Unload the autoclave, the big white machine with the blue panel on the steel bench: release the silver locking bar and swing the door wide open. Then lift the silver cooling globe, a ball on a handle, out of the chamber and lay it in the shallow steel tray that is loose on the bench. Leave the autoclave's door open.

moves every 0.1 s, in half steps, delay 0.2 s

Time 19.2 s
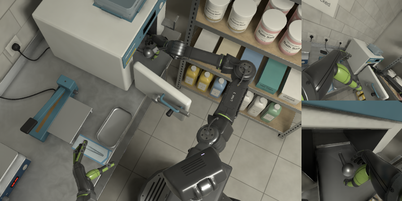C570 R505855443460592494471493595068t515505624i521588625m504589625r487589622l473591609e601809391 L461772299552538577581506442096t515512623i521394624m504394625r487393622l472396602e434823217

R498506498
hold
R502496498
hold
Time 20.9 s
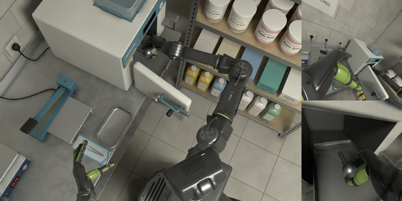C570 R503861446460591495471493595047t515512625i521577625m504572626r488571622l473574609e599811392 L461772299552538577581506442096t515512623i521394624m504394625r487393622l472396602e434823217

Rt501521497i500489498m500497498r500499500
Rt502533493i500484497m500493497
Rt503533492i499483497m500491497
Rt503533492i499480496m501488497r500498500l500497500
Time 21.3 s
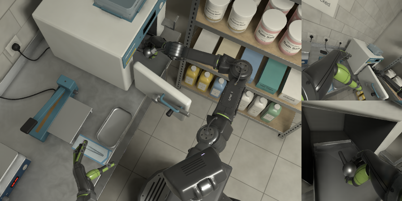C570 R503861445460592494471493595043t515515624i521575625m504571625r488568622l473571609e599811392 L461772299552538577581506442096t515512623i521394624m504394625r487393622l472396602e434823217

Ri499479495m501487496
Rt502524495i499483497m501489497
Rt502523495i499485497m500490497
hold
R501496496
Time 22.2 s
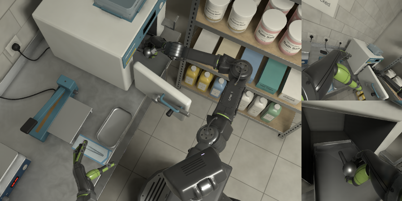C570 R503861445460591495471493595042t515516624i521575625m503571626r488566622l472568609e599811392 L461772299552538577581506442096t515512623i521394624m504394625r487393622l472396602e434823217

R511462489 L510500515499504508500t500488501i500514501m500512500r500512500l500507504
R514454486 L518502532496506517500t500488500i500511500m500512500r500512500l501506503
R522452483t502527494i500483496m501490497 L529504553495510525500t500496500i500501500m500501500r500506500l501506502
R532452480t502530493i500481496m501489497 L535506568494512531500t500485500i500506500m500504500r500506500l500507502
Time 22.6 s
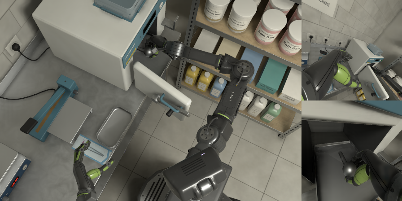C570 R505857444460592495471493595042t515516624i521575625m503571626r488566622l472568609e601809391 L461773301552540576581507441081t515502624i521406626m504405625r487404622l472403606e434822219

R551448471t502533491i500480495m501488496 L538506574495512535500t500496500i500501500m500501500r500503500
R569444461e560468454 L540506573495514535500t500486500i500507500m500505500
R577440454i499480495e567468443 L540508571495514535500t500503500i500501500
R574440452500498500500e563472439 L537508570494512533500
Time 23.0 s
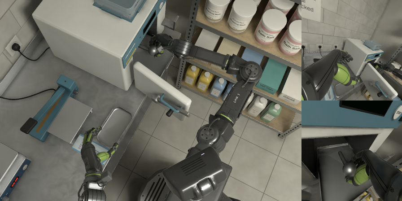C570 R512847440460592495471493595042t515516624i521575626m504571626r488566622l473568609e608804386 L468775316548554569572521434063t515489625i521413626m504410625r488413622l472411609e434816230

R564432453500494500500 L538508572494512533500
R548422453498490500500 L538508574495512535500
R526412454498484500500 L538508574495514535500e518452548
R504408455500480502500 L538508572494514533500t500501500e522446544
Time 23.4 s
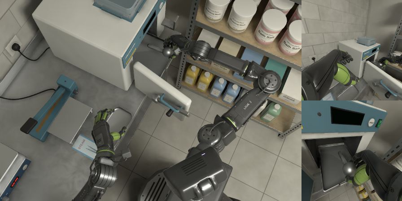C570 R528833430460591494469492595042t514516624i521575625m504571626r488566622l473568609e622798373 L476777332538569561557535425063t515491625i521414626m504413625r488413622l472412609e436809244

R492404457500478502500 L536508572496512533500e527456551
R484404454500476502500 L538508574496512533500
R475414447500474502500 L538508574494512533500
R468426438500474500500t504532491 L540508573495514535500e543452553
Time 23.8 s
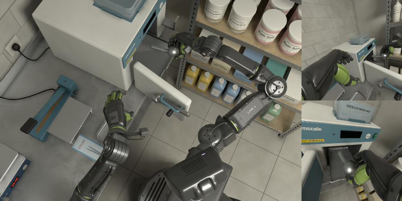C570 R530811419460591488455492589042t514516624i521575625m504571626r488566622l472568609e623798372 L485781351523581554536544418064t515492625i521414626m504413625r488413622l472412609e443797259

R465444432498476500500 L542508571494514533500e546436540
R460460429498480502500e465512537 L539508569494514533500e553430537
R458472425500482502500e462516535 L540508571496514533500e562432538
R458482427500482502500e458518536 L539508569496512533500e570440539
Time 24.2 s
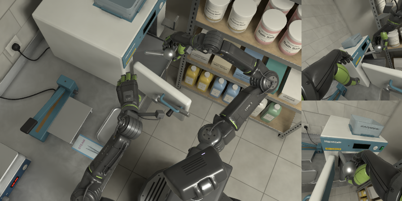C570 R524798408463591482441492580042t515516624i521575625m504571626r488566622l473568609e618799378 L492783366508587548517546413064t515492625i521414626m504413625r488413622l472412609e450788267

R466486440498486502500 L532506556497510527500e565452538
R474488455498490500500 L524504541498508518500e552468527
R484492474500494500500 L513500519499504510500
hold
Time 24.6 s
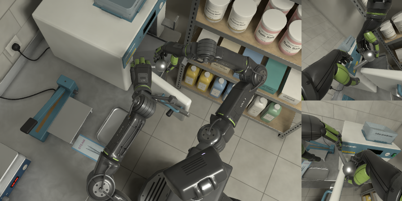C570 R516794393464591477432491573042t515516624i521575625m504571626r488566622l473568609e608802386 L499786381491589544498544410064t515492625i521414626m504413625r488413622l472412609e464775275

hold
hold
hold
hold
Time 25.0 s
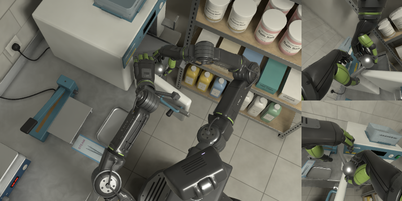C570 R514794390465591476430491571042t515516624i521575625m504571626r488566622l473568609e604805389 L501786384487589544494543410064t515492625i521414626m504413625r488413622l472412609e467773276

L502496498
L501494496
hold
hold
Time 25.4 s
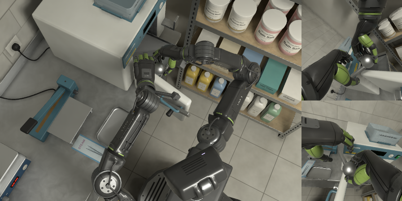C570 R514794390465591476430491571042t515516624i521575625m504571626r488566622l473568609e604804389 L501786384487589544494543410064t515492625i521414626m504413625r488413622l472412609e467773276

hold
L500508500t500496500i500504500m500505500r500505500l500506500e504498501
L499518504500500502500e504496501
L495526509i500504500m500505500r500505500l500506500e506496503
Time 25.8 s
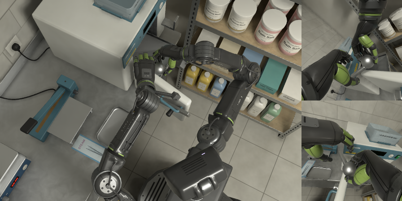C570 R514794390465591476430491571042t515516624i521575625m504571626r488566622l473568609e604804389 L501786384488589544494543410063t515492625i521414626m504414625r488413622l472412609e467773276

R499494496 L493532511t500496500i500504500m500505500r500505500l500506500e508494503
L495530511t500496500i500504500m500505500r500505500l500506500e511496505
L497522506t500496500i500505500m500505500r500505500l500506500e507500505
L497516504500500502500t500496500i500505500m500505500r500505500l500506500e505504507
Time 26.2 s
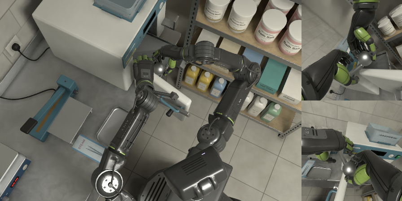C570 R514794390465591476430491571042t515516624i521575625m504571626r488566622l473568609e604804389 L499793387487589544494543410052t515487625i521420626m504421625r488420622l472421609e468772276

L498510502t500496500i500506500m500505500r500505500l500506500e505504507
L500506500t500496500i500506500m500505500r500505500l500506500
Lt500495500i500506500m500505500r500505500l500505500
Lt500495500i500506500m500505500r500505500l501505500
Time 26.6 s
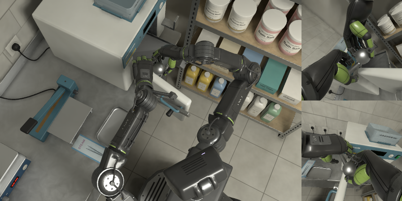C570 R514794390465591476430491571042t515516624i521575625m504571626r488566622l473568609e604804389 L499796388486589544493543410039t515482625i521428626m504428625r488428622l472430609e469772277

Lt500495500i500506500m500505500r500505500l501505500
Lt500494500i500506500m500505500r500505500l500505500
Lt500494500i500507500m500505500r500505500l500505500
Lt500494500i500507500m500505500r500505500l500505500
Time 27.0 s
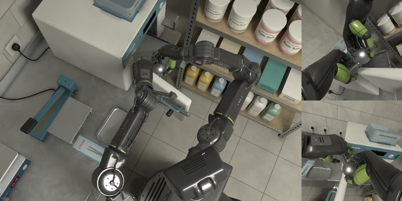C570 R514794390465591476430491571042t515516624i521575625m504571626r488566622l473568609e604804389 L499796388486589544493543410028t515477625i521434626m504434625r488433622l473436609e469772277

Lt500494500i500507500m500505500r500505500l500505500
Lt500499499i500502499m500505499r500505500l500505500
Lm500503500r500501500l500505500
Lt501484496i500510497m500503499r500502499l500502500
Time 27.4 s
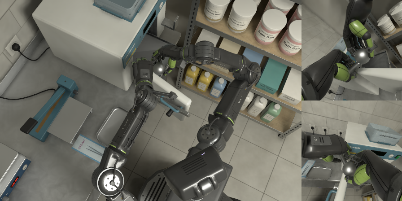C570 R514794390465591476430491571042t515516624i521575625m504571626r488566622l473568609e604804389 L499796389486589544493543410018t515473625i521440626m504440626r488439622l472443609e469772277

Lt502472491i499516495m500505497r500503499
Lt503464486i499520493m500508496r500505498
Lt503466486i498520492
Li498521491m501509496r501506498l500501500
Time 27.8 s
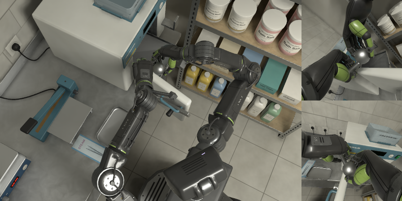C570 R514794390465591476430491571041t515516624i522575625m504571625r488566622l473568609e604804389 L499797388486589543493543410015t515470624i521441626m504440625r487439622l472445609e469772277

hold
hold
hold
Rt502517497i499490498m500494498 L503496496
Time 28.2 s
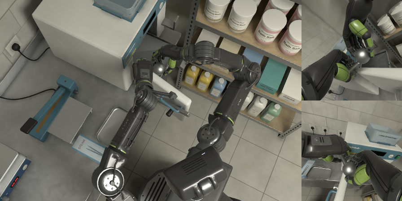C570 R514794390465591476430491571041t515516624i522575625m504571625r488566622l473568609e604804389 L499797388486589543494543410014t516470625i523441626m505441625r488440622l472446609e469772277

R499494496t500501500i500500501m500500501 L503494496
R502492498t500498500i500502500m500502500r500502500l500502500 L504494497
R502488500t500497500i500505500m500504500r500505500l500505500 L499496494
R509480505t501493499i500511499m500513499r500511500l500516500e478514513 L489500477502496500500
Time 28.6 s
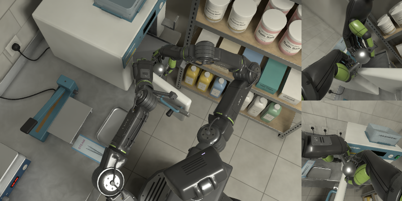C570 R514793390465591476430491571044t514514624i522575626m504571626r488566622l473568609e604804389 L499796388486589543494543410013t516470625i524442626m505441625r488441622l472446609e469772277

R514472512t501487499i500514500m500517500r500519501l499522499e462522521 L472502455500488500500
R523466523500504500500t501489500i500510500m500514500l500517498e470516516 L457504433500482502500
R535468534500508500500t500496500r500513499e498500500 L449506420500478502500
R544486543502514498500r500506499e562474468 L449512420498478502500m500506497l501501500
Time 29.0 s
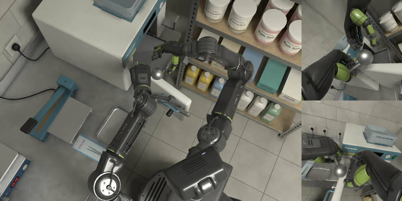C570 R517789393464590476430491571069t515503624i522588626m504586625r487582623l472589609e599807392 L495797382483589543499543410013t516470625i524442626m505442625r488442621l472446609e466770273

R549506550502520498500t500502500e599460439 L456514429498478502500
R556522557500526500500e596470431 L457522433498476502500
R558540559500528500500 L451540436496470503500
R553556553500526498500 L449558446496466503500
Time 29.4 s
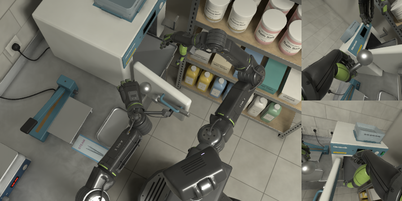C570 R526789404463591481440492579073t515502624i522591626m504591625r487591622l473589609e608803386 L484800366475589539514543411013t516470625i524443626m505442625r488442621l472446609e458766260

R544572541500522498500 L454574460498466502500e497508504
R536584528502518498500t500501500 L460586471498464502500e503514526
R530590514502514498500 L465592482498464502500i496520491l502501499e506530546
R525594509500514500500 L468596490498464502500e495562557
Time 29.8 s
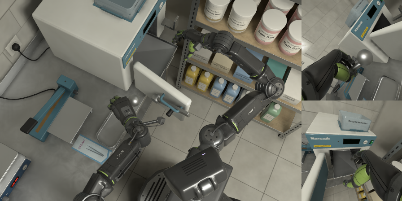C570 R537803415460591487455493589073t515503624i522591626m504591625r487591622l473589609e624801372 L473815355465589530535542416013t516470625i524443626m505442624r488442621l472446609e455767256

R521594505500512500500 L469598492496464503500e484596561
R519594504500510498500 L469598492496464503500i492520491m500506498e481616557
R521596503500510498500 L471598492498466502500e488624550
R519598504502510498500 L475598493498468502500e497624541
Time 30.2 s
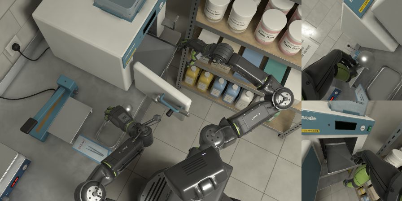C570 R544827418460591491464493593072t515503624i522591626m504591625r487591622l473589609e634804358 L464839352456588516558542430012t516471625i527445625m505442624r488441622l474447608e452787269

R513594504502510500500 L483592494498474502500t505465485i495520491l500499500e504626530
R505586505500506500500e505504495 L490582497500480502500e511616521
R495576507e496508513 L494576497500484502500i498519491e516602514
R489564506e490512519 L500564498500488502500i504517493l499499501e519584510
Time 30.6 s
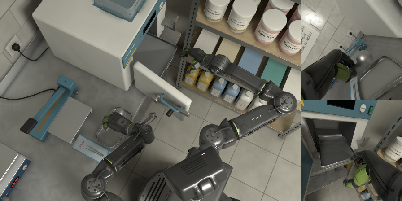C570 R546846419459591494470493595072t515503624i522591626m504591625r487591622l473589609e636805354 L460858351453588506570542442012t514470625i518443626m505442625r488442621l474447608e452808275

R488550504 L500550498500492502500e519568506
R494528501 L500530498500494502500t505467486i503519493m500505498e512542500
R498510498 L500512498500498500500t503468486i500522491l500502499
L502500498
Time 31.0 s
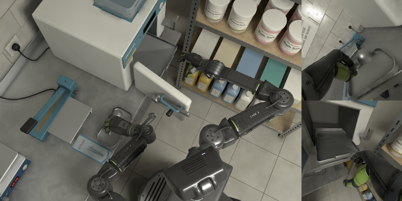C570 R544860421459591494470493595072t515503624i522591626m504591625r487591622l473589609e634807357 L460871351451587502574543448012t517469624i520441626m505442625r488444621l473445609e455827276

hold
hold
Lt501469486i504522491
hold
R498500498 L498498498
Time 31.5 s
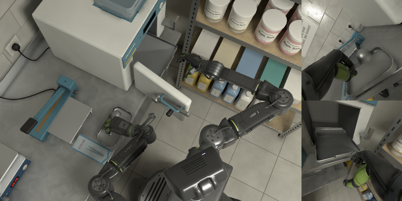C570 R544860421459591494470493595072t515503624i522591626m504591625r487591622l473589609e634808358 L460872351451587502574543448011t517468624i516441626m504442625r488445620l473447608e456829276

hold
hold
hold
L500500498502502500500t500470487r500501500
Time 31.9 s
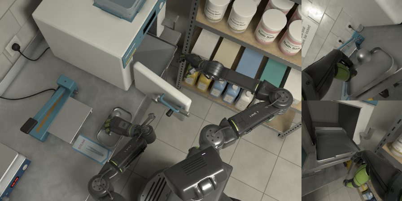C570 R544861421460591494470493595072t515503624i522591626m504591625r487591622l473589609e634808358 L460872351451587502574543448011t516468624i516440626m504442625r488445620l473447608e455829276

L501504496504506497500e494514489
L501508494503508496500
L499508494505510495500i504523491r500502499l499500500e491522481
L499508494506510497500e493526481
L499508494504506497500e496524484
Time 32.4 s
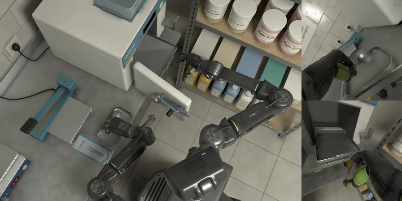C570 R544861421460591494470493595072t515503624i522591626m504591625r487591622l473589609e634808358 L460874351453588506572542445012t516468624i516441626m504442625r488445621l473447608e453833273

L499508496502504498500e501522490
L500508498t499470487i504524490l501500500e503520494
L500510498502502500500e505520495
L500510498e508520497
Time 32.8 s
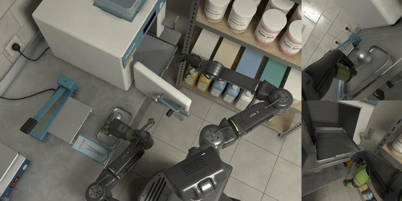C570 R544861421460591494470493595072t515503624i522591626m504591625r487591622l473589609e634808358 L460876350455589510571542443012t516468624i516441626m504442625r488445620l472447608e453837270

L500508498i501522491m500505498l500501500e508520497
L500508498e508520499
L500510498e510522499
L500508498e510520499
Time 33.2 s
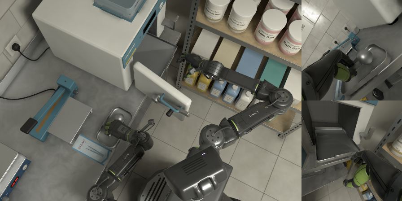C570 R544861421460591494470493595072t515503624i522591626m504591625r487591622l473589609e634808358 L460878350455589511570542443012t516469624i519441626m504442625r488444621l473446609e454841268

L500508498e508514499
hold
hold
L500498498
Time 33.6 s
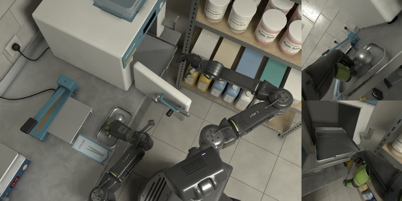C570 R544861421460591494470493595072t515503624i522591626m504591625r487591622l473589609e634808358 L460880351455589511570543443012t516468624i520441626m504442625r488444621l472446609e455845267

hold
Lt498470487i500521491l500502500
hold
hold
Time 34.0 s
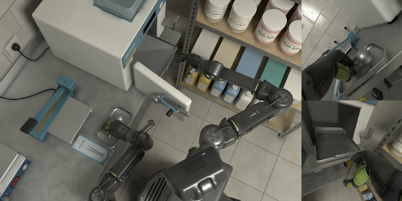C570 R544861421460591494470493595072t515503624i522591626m504591625r487591622l473589609e634808358 L460880351455589511570542443012t516469624i520441626m504442625r488444621l472446609e455845267

Li498520492l500501499
R496498499 Lt498484495i499510497m500502499r500502499
R488498504 Lt501500500i501500500m500499500r500501500l500501500e506510501
R479498509 L500496498t500502500i501498500m500498500r500498500l500498500
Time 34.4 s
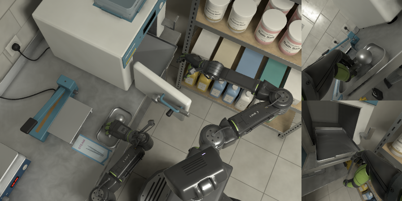C570 R544861421460591494470493595072t515503624i522591626m504591625r487591622l473589609e634808358 L460880351455589511570542443012t516469624i521441626m504442625r488444621l471446609e455845267

R471498512 L500494498t500504500i500496500m500496500r500496500l501497500e508514499
R462498517 L502488498t500509500i500488500m500490500r500489500l500486500e508510501
R454498522 L505480495t499514500i499484499m500487500r500483501l500478500
R445496525i500501500 L511468494t499509500i499488499m500488500l500483500
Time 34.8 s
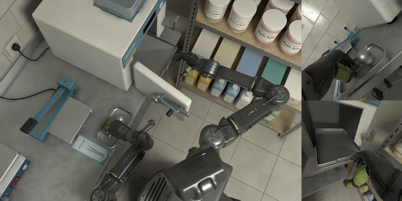C570 R539861423460591494470493595072t515503624i521590626m504591625r487591622l473589609e632808362 L460879350455589511570542443020t516473625i522437627m504438625r487440621l472443609e456847267

R439496528 L515456494t499503500i499496499l501490499e500478518
R437498530 L521440493e497464523
R435498531 L525418491r500499500l500499500e498454529
R435496531 L529402488e494430533
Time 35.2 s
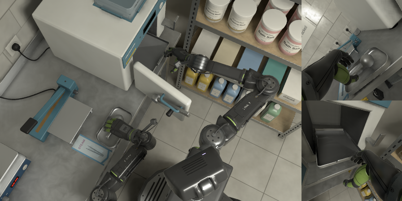C570 R527861430460591494470493595071t515503624i521589626m504591625r487591622l473589609e623809373 L463871350455589511570543443043t515483625i521424626m504425625r487425622l472422609e456845268

R437496528i501502500 L529398488e493404535
R447496523i501503499 L527408488e496400531
R462496517 L523426489e501406524
R475496509 L515452492e502428514
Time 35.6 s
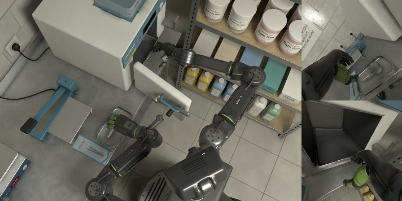C570 R514861437460591494470493595071t515503624i521589626m504591625r487591622l473589609e612811384 L469850348455589511570543443043t515482625i521424626m504425625r487424622l472422609e454830274

R485496506 L507476495
R500492500
R519482491
R538470483
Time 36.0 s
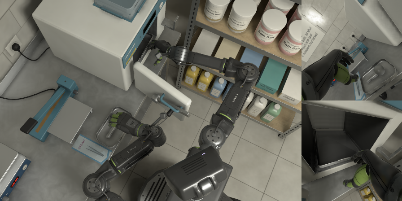C570 R509860439460591494470493595072t515503624i521590625m504591625r487591622l473589609e606811388 L472842347455589511570542443043t515482625i521424626m504425625r487424622l472422609e453815277

R555460477i500500501
R561454474i500499501
R563454472
R555460475e543506462
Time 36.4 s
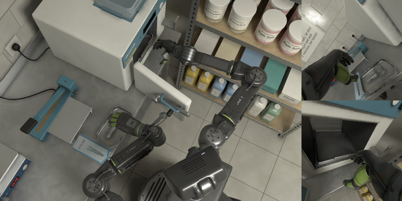C570 R518854436460591495471493595073t515503624i521592625m504591625r487591622l473589609e613811384 L472842347455589510570542443043t515482625i521424626m504425625r487424622l472422609e453815277

R544468482
R527478488
hold
hold
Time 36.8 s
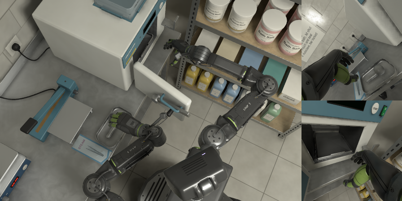C570 R529846432459591495470493595072t515503624i521591626m504591625r487591622l473589609e622811375 L472842347455589511570542443043t515482625i521424626m504425625r487424622l472422609e453815277

R500498498
hold
hold
hold
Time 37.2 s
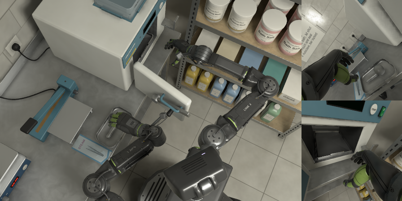C570 R529846431460591494470493595072t515503624i521591626m504591625r487591622l473589609e623811374 L472842347455589510570542443043t515482625i521424626m504425625r487424622l472422609e453815277

hold
hold
hold
hold
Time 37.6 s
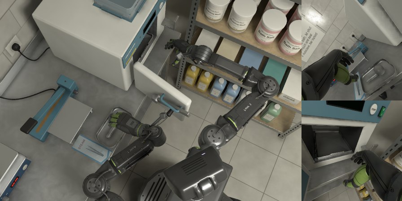C570 R529846431460591494470493595072t515503624i521591626m504591625r487591622l473589609e623811374 L472842347455589511570542443043t515482625i521424626m504425625r487424622l472422609e453815277

hold
hold
hold
hold
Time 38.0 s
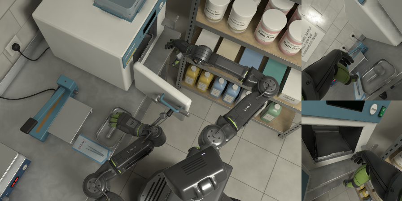C570 R529846431460591494470493595072t515503624i521591626m504591625r487591622l473589609e623811374 L472842347455589511570542443043t515482625i521424626m504425625r487424622l472422609e453815277

done
